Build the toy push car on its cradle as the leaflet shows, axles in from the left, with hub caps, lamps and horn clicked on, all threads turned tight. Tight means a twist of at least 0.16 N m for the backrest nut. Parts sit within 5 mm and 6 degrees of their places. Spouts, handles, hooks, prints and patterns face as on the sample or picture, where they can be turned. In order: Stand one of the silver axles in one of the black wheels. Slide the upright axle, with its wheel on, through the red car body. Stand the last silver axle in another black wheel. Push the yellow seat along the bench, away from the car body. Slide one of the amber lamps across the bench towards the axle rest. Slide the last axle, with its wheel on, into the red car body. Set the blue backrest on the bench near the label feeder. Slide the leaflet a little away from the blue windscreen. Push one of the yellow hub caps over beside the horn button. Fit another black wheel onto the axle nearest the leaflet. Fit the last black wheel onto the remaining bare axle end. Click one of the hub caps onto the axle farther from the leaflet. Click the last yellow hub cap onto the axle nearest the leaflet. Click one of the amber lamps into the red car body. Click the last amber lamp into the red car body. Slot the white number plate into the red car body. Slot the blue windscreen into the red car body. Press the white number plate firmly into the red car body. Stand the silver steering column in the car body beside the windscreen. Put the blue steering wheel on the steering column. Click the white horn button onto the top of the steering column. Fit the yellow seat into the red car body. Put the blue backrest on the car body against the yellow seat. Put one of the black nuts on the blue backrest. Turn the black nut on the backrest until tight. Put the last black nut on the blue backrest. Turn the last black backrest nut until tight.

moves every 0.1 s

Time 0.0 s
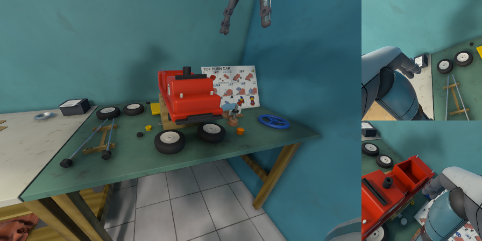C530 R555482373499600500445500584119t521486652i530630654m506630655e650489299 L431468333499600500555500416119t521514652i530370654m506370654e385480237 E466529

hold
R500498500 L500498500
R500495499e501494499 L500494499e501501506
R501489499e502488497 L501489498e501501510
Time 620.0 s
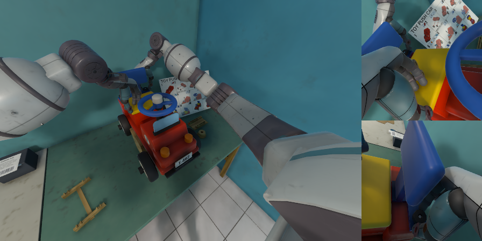C542 R450585425501600493401500488017t521532653i524583655m509555588e551574366 L450582369500600502485502401043t521474653i534410655m509410654e372556257 E464541

Rt487502500i512498500
Rt483507500i517493500
Rt484510500i514490500 Li499500500
Rt494511500i507490500
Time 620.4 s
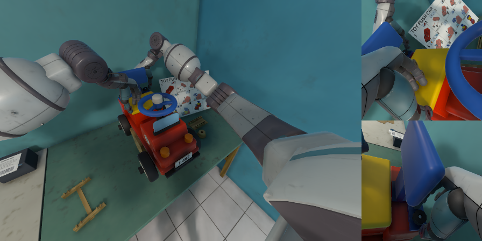C542 R450585425501600493401500488010t504536653i541578655m509555588e551574366 L451582369500600502485502401043t521474653i534410655m509410655e372556257 E464541

Rt504512499i498489498
Rt510513499i493487497
Rt512507500i493490497
hold
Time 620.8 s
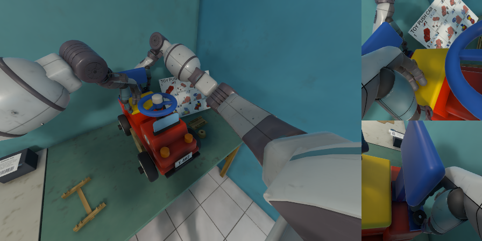C542 R450585425501600493401500488000t505544653i540572655m509555588e551574366 L451582369500600502484502401043t521474653i533410654m509410654e372556257 E464541

Rt511506500i493492497
Rt512507498i493492496
Rt513507498i492492496
Rt513508497i492491496 Li500501500m500499501
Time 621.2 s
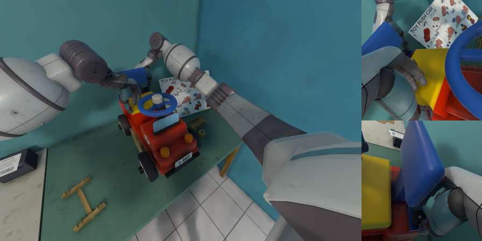C542 R450585425501600493401500488006t510539654i535576655m509555588e551574366 L451582369500600502484502401043t521474653i533410654m509410654e372556257 E464541

Rt513509497i492490496
Rt513511496i493489496
Rt511513496i495489496 Lm500498501
Rt505500500i496501500
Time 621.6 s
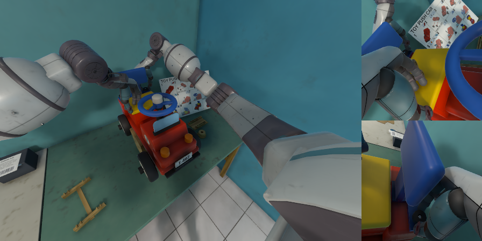C542 R450585425501600493401500488012t519535654i525579655m509555588e551574366 L451582369500600502484502401043t521474653i533410654m509410654e373556257 E464541

Rt502498500i499504500 Li500500501
Rt501496499i500505500
Rt497497499i503503500
Rt490500500i509500500
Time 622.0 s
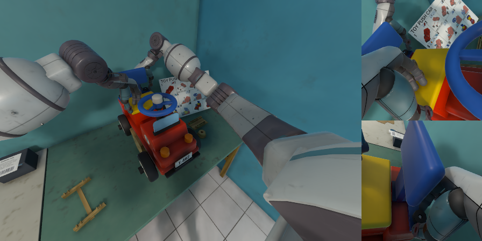C542 R450584425501600493401500488018t521531653i524584655m509555588e551574367 L451582369500600502485502401044t521474653i533410655m509410655e372556257 E464541

Rt483505500i515495500
Rt483510500i516491500
Rt489510500i510491500 Li501500500
Rt500511500i502490499
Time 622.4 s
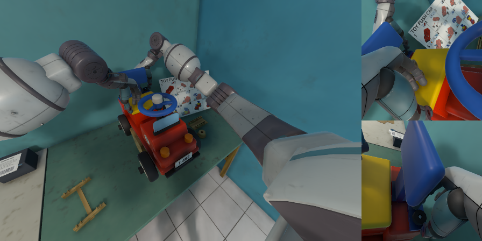C542 R450585425501600493401500488007t502538653i542576656m509555588e551574366 L451582369500600502485502401043t521474653i533410655m509410655e372556257 E464541

Rt508513499i494488497
Rt511513498i492487496 Lm501499501
Rt511506499i494491497
Rt511506500i494491497 Li500501500
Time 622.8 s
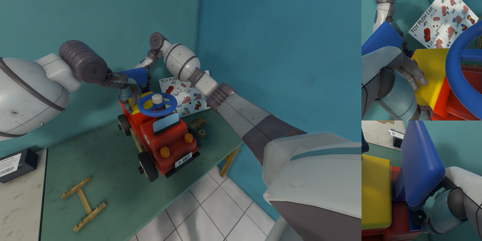C542 R450585425501600493401500488000t505544653i539572655m509555588e551574366 L450582369500600502485502401043t521474653i534410655m509410654e372556257 E464541

Rt512506499i494492497
Rt513507498i493492496
Rt513508497i492492496 Lm500498501
Rt514509497i492491496
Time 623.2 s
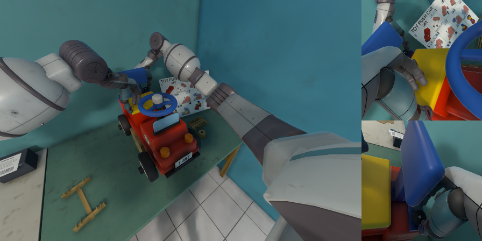C542 R450585425501600493401500488007t510539653i534576655m509555588e551574366 L450582369500600502485502401043t521474653i534410654m510410654e373556257 E464541

Rt514510497i493490496
Rt513512497i494489497 Lm500498501
hold
Rt505498500i497503500
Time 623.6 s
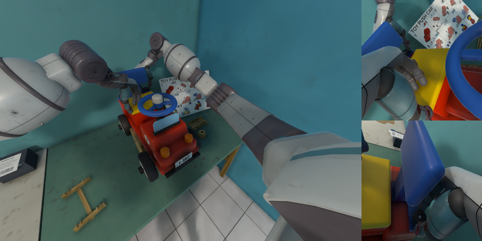C542 R450585425501600493401500488011t517535654i526579655m509555588e551574366 L451582369500600502485502401043t521474653i534410654m509410654e373556257 E464541

Rt504495500i499505500
Rt502496500i501505500 Lm500498501
Rt494498500i506502500
Rt486503500i513497500 Li499501501
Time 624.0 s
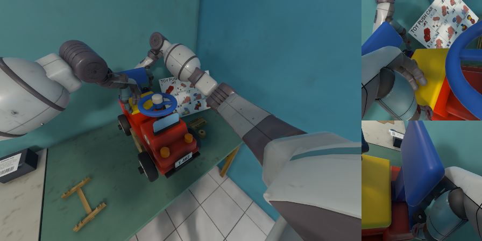C542 R450585425501600493401500488018t520531654i526584655m509555588e551574366 L450582369500600502485502401043t521474653i534410654m509410654e372556257 E464541

Rt482508500i516492500
Rt486511499i513490499
Rt495511499i505490499 Lm500498501
Rt505512499i497489498
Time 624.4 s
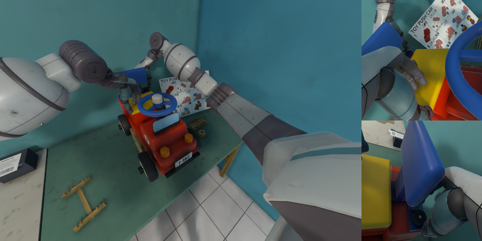C542 R450585425501600493401500488004t502540653i543574655m509555588e551574367 L451582369500600502485502401043t521474653i533410655m509410655e372556257 E464541

Rt511513499i493487497
Rt511507500i493491497 Li500501500
Rt511506500
Rt512506499i493492496 Lm500499500
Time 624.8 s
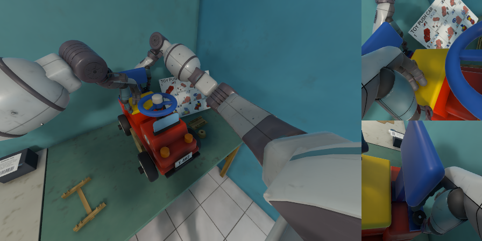C542 R450584425501600493401500488000t505543653i539572655m509555588e551574367 L451582369500600502485502401044t521474653i533410655m509410655e372556257 E464541

Rt513506499i493492497
Rt515506498i492492496 Li501501499
Rt516507498i492492496
Rt517508497i492491496
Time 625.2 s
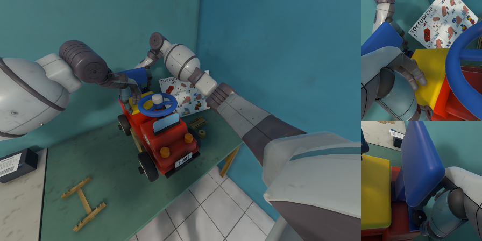C542 R450585425501600493401500487005t508540652i533576655m509555588e551574366 L451582369500600502485502401044t521474653i534410654m509410654e373556257 E464541

Rt517509498i493490497 Li500501500
Rt517510498i495489497
Rt512510498i497490497 Li500501501
Rt510503499i499496498 Lm500499502
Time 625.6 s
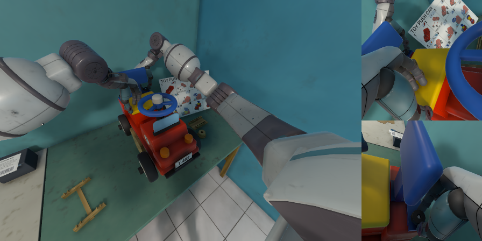C542 R450585425501600493401500487009t513537652i524578655m509555588e551573366 L451583369500600502484502401043t521474653i534411654m509410654e373556257 E464541

Rt509495501i499505500 Li500500501
Rt509493501i500507500
hold
Ri500503500 Lm500498501
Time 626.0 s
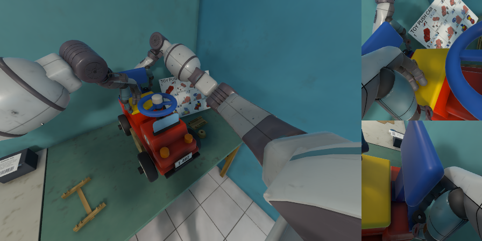C542 R450584425501600493401500488018t521531653i524583655m509555588e551574367 L450582369500600502485502401043t521474653i534410655m509410655e372556257 E464541

hold
hold
Rm500500501
Ri499501500m500500504 Li500500501
Rt500501500m500500505
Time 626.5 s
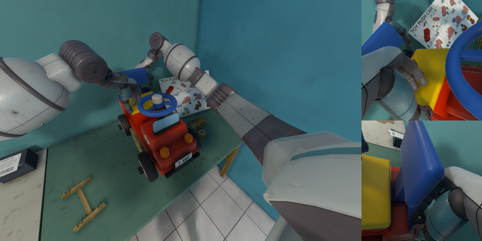C542 R450585425501600493401500488019t521530653i523585655m509555590e551574366 L451582369500600502485502401044t521474653i534410655m509410655e372556257 E464541

Ri499501500
Rt500497501i500506501m499500506
Rt500485502i500517502m499503523 Lm500499501
Rt500469501i506528502m498529550
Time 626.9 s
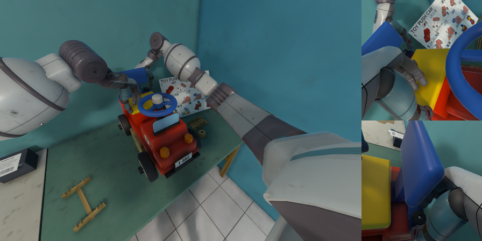C542 R450585425501600493401500488032t521522655i523596656m508555606e551574367 L451582369500600502485502401044t521474653i534410655m509410655e372556257 E464541

Rt500464499i509532500m498557556 Li500499500
Rt501473498i507525498m501565538
Ri506514497
Rt500492498i503508498m503521501 Li500499500
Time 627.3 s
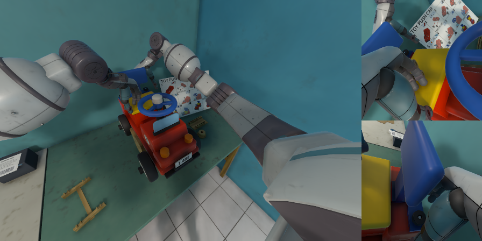C542 R450585425501600493401500488112t522490653i532625655m508620655e551574366 L451582369500600502484502401044t521474653i534410655m509410655e372556257 E464541

Rm501513499
hold
Ri500501500 Li500499500
Rt500501500i500497501m500498500 Lm500499501
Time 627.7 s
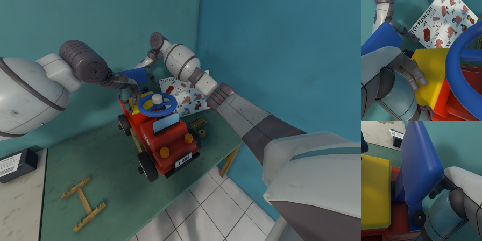C542 R450585425501600493401500488119t521486652i534630654m509630654e551574366 L451582369500600502484502401044t521474653i534410654m509410655e372556257 E464541

Rt500505501i500493501m500493500
R500502501500499500500t500508501i500490500m500490500
Rt500510501i500491499m500489500 Lm500500501
Rt500510500m500489500
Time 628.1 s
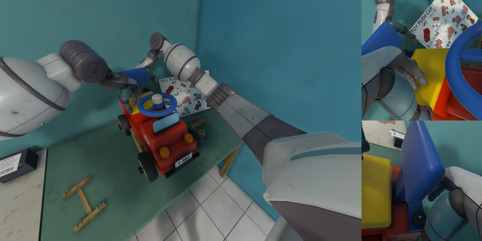C542 R450585425501600493401500487101t522496653i533616655m509619654e551574366 L451582369500600502484502401044t521474653i534410654m509410654e372556257 E464541

R500501502500499500500t500511500i500495499m500489500
Rt500511500i500493500m500489500
R499501501500499500500t500511500i500490500m500489500
Rt500511500i500489500m500489500
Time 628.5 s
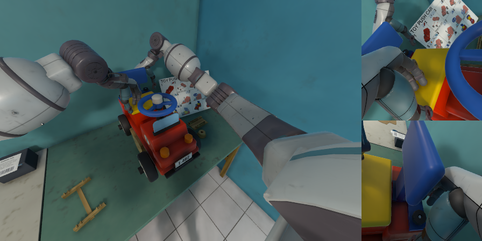C542 R450585425501600493401500486080t522507653i533609655m509607654e551573366 L451582369500600502484502401044t521474653i534410654m509410654e372556257 E464541

R500501501500499500500t500511500i500489500m500489500
Rt500511500i500489500m500489500
R500502502500499500500t500510500i500489500m500488500
R500502501t500509500i500489500m500495500 Li499499501
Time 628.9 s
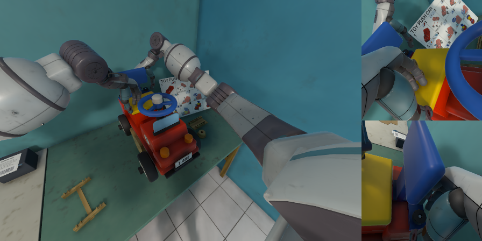C542 R450585425501600493401500484051t522522653i533594655m509591654e551573366 L451582369500600502484502401044t521474653i534410654m509410654e372556257 E464541

Rt500507500i500495500m500495500
R500501501500499499500t500502500i500496500
Rt500502500
Ri500498500
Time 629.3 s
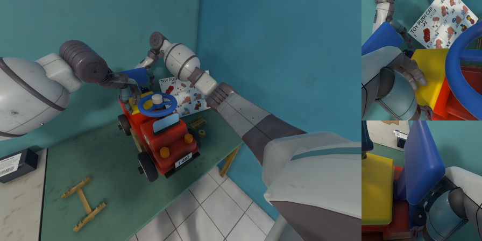C542 R450584425502600494401500483042t522526653i533589655m509588654e550573367 L451582369500600502484502401044t521474653i533410655m509410655e372556257 E464541

R499502501499499500500t499500500i501500500 Li500499500
Rt500501500
Rt500501500i501500500
R500501502
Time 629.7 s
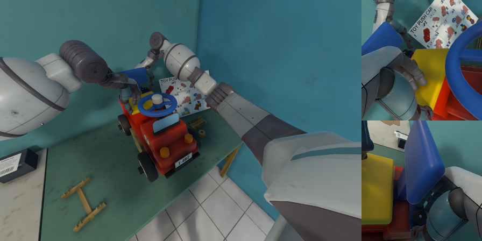C542 R450585424501600493402500482041t521527653i534589655m509588654e550573367 L451582369500600502484502401043t521474653i533410654m509410654e372556257 E464541

R500501501500499500500i500499500
hold
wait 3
Lm501500500
R499502502 Lm501500500
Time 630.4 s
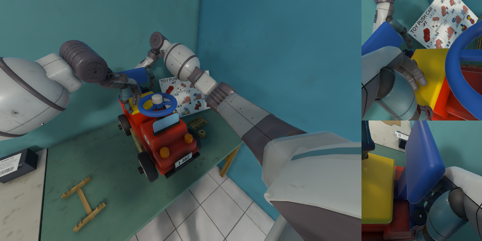C542 R451585424501600493402500482040t521527653i534588655m509588654e550573367 L451582369500600502484502401043t521474653i533410654m509410654e372556257 E464541

Li500499501
Lm500500501
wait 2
Rt500501500i500499500m500499500
Rt500505500i500495500m500495500 Lm499499500
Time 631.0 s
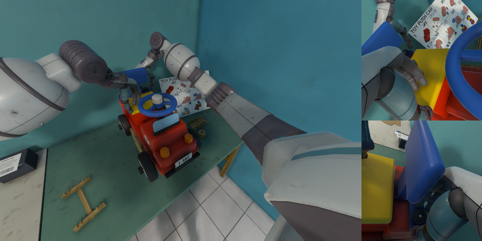C542 R451585425501600493402500482040t522527653i534587655m509588654e550573367 L451582369500600502484502401043t521474653i533410655m509410655e372556257 E464541

hold
Rt500505500i500495500m500495500 Li501499500
Rt500504500i500495500m500495500
Rt500504500i500495500m500495500
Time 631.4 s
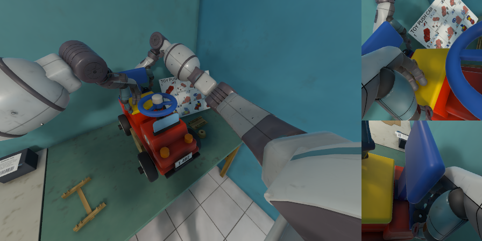C542 R451585425501600493402500482027t522533653i534581655m509581654e550573367 L451582369500600502485502401044t521474653i534410654m509410654e372556257 E464541

Rt500504500i500495500m500495500
Rt500504500i499500500m500495500
Rt500499500m500495500
Rt500505499i499496499m500498499 Li500499501
Rt501516496i499490498m500494497
Rt502523493i499487496m500491495
Lm501500501
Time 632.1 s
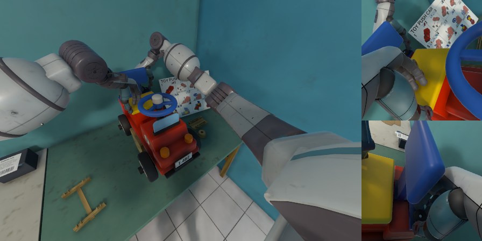C542 R451585425501600493402500482021t522536653i534579655m509576654e550573367 L451582369500600502485502401044t521474653i534410655m509410654e372556257 E464541

Rt502522493i498487496m500491496
Rt502524492i498486496m499490496
hold
Rt502526492i497485496m499489496 Li499499500
Rt503528490i497484495m499488495
R499501501500503500500
R499501501500506500500 Lm500499501
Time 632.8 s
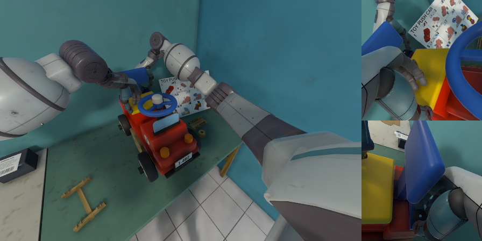C542 R450585425501600493401500483020t521537653i534579655m508576654e550573367 L451582369500600502484502401043t521474653i534410654m509410654e372556257 E464541

R500501501500508500500m500488495e511502500
R499501501500508500500
R499501501501508500500t504529490i497483494m500487494
R499501501500508500500
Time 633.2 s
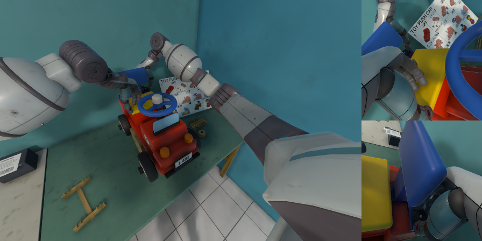C542 R450585424500600493400500495020t520537653i535578655m509576654e554574366 L451582369500600502484502401043t521474653i533410654m509410654e372556257 E464541

R500501501500509500500 Li500499501
R500501501500509500500t507530490i497485495
R499501501500508500500 Lm500498501
R499501501500508500500
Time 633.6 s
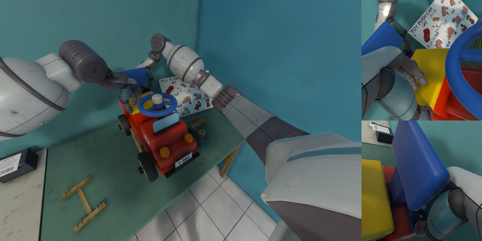C542 R451585424499600493400500507019t517537653i535577654m509577654e557576366 L451582369500600502484502401043t521474653i533410655m509410655e372556257 E464541

R499501502500509500500
R499501502500509500500t510530489m499485493
R500501502500507500500
R499501501500505500500t512530490
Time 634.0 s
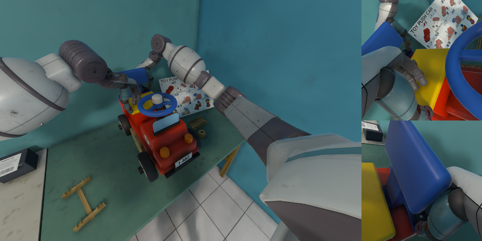C542 R450585424498600493401500517019t516538652i535576654m509578654e560577366 L451582369500600502484502401043t521474653i533410655m509410655e372556257 E464541

R499501501500504499500 Li500499500
R499501501501503499500
R499501501500500500500t514529490m499484493
hold
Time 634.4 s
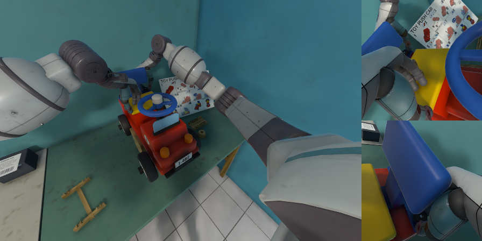C542 R451585424497600492402499519019t516538652i535576654m509578654e560577365 L451582369500600502484502401043t521474653i533410654m509410654e372556257 E464541

hold
hold
Rt515529490i496485495
Rt511521494i497490497m500489496 L499508500
Rt503506499i499497499m500497499 L499497501
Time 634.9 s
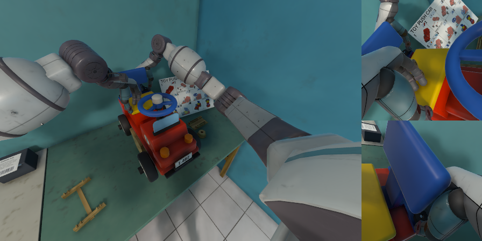C542 R451585424498600492402499518019t518538653i535577655m508578654e560577365 L451582369500600502484502401044t521474653i533410654m509410654e372556257 E464541

Rt499500500i501500500m500501500 L499482501i501499501m501498501
Rt499500500i500501500 L499461502i500501500
Rt500500499i500501500m500501500 L500447501m500501500e504468508
Ri499501500m500501500 L501443501m499501499e505465508
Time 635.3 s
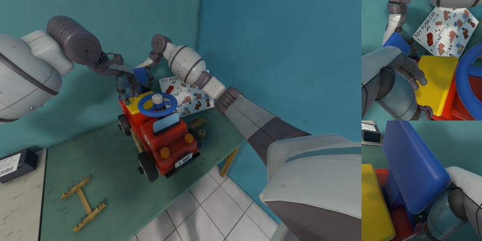C542 R451584424497600492402499519023t516535653i535578655m508579655e561577365 L451569369500600500485500401044t521474653i534410655m510408655e374547259 E464541

Rt501498500i500503500m500503500 L501443501e507466509
Rt502494500i499508499m500508499 L500444501m500501499e507466507
R500499500t504489500i499513499m500510499 L500444501
R500488500t505488500i499510500m500508500 L501443501
